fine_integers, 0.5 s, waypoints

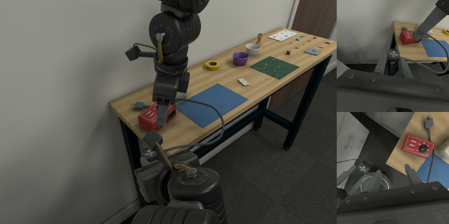R 472 -408 146, 17 -8 -98, -2 -100 7, 64. L 481 -293 99, 46 -73 -51, -84 -54 0, 33. Camera 392 20 496, 12 -76 -63, -99 -12 -4
47230,-40789,14596,30553,-189,2666,6407,48140,-29328,9909,20834,-11495,11928,3261

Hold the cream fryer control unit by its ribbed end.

45691,-51405,13598,29028,-5890,3622,7007,48141,-29337,9929,20808,-11489,11936,1961
